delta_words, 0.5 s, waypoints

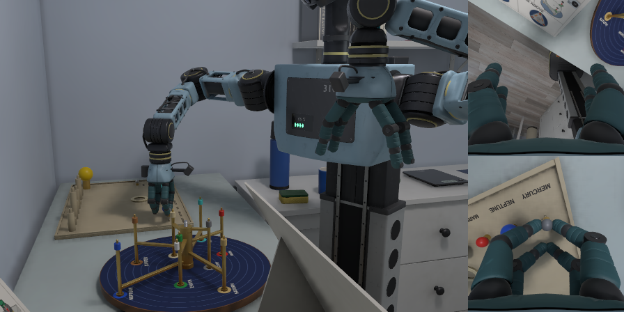R -202 403 1195, 0 100 0, -9 0 -100, 10, tips 19 -11 131, 19 14 131, -19 6 130, -19 -5 130. L 204 141 698, 0 100 0, -70 0 71, 112, tips 19 66 131, 19 -66 131, -19 -66 131, -19 66 131. Base. Camera 448, 0 21 98, 100 0 0

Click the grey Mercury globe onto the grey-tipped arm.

R right 21 up 87 near 59 tipaway 0 close 10t500509496i500484493m500486493r500514493 L right 1 tipaway 0 B500500500
